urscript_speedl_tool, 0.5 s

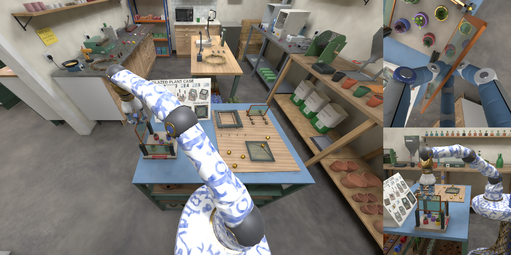R -273 479 462, 1 100 0, -100 1 1, 0, tips 0 -10 146, 6 4 146, -5 4 146. Base. Head 0 49. Camera 1605, 0 75 66, 100 0 0

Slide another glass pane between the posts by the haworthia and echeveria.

speedl(in_tool([0.001, 0.000, 0.021, -0.01, -0.01, 0.00]), a=5)
rq_move(240)
set_thumb([0.000, 0.000, 0.000])
set_index([0.000, 0.000, 0.000])
set_middle([0.000, 0.000, 0.000])
set_base([0.000, 0.000, 0.000])
set_head([0.00, 0.00])
